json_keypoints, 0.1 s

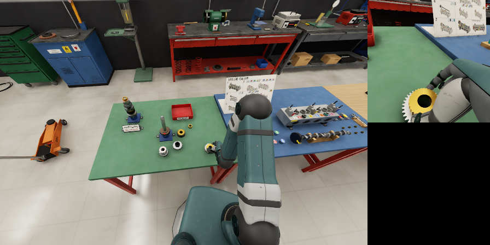R 461 138 36, 20 50 -84, 93 -37 0, 32, tips 14 15 125, 15 78 126, 6 45 63. Base. Camera 12 196 841, 59 19 -79, 30 -95 0
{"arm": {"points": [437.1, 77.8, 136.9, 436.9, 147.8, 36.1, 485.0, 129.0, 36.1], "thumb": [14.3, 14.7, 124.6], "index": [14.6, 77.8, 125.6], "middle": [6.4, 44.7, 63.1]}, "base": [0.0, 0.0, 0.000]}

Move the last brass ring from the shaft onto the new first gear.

{"arm": {"points": [437.0, 77.9, 137.9, 436.5, 148.1, 37.0, 485.4, 128.8, 37.1], "thumb": [15.3, 12.6, 124.6], "index": [14.6, 79.8, 125.6], "middle": [6.4, 44.7, 63.0]}, "base": [0.1, 0.0, 0.000]}
